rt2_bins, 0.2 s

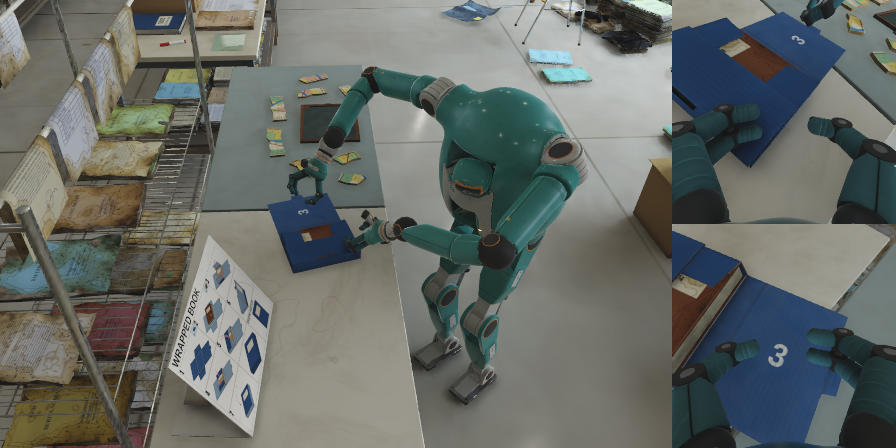R 444 -440 58, 67 5 -74, 13 -99 5, 47, tips 0 -34 132, 12 30 130, -12 31 130. L 412 -187 52, 12 -81 -57, -96 -25 15, 46, tips 0 33 129, 12 -31 130, -12 -30 130. Base. Camera 1323 889 1277, -47 -60 -64, -79 62 -1

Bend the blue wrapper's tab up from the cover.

0 123 111 125 126 130 101 165 128 126 130 128 128 128 128 129 128 128 128 128 128 128 128 157 128 128 128 128 128 128 128 128 128 128 128 128
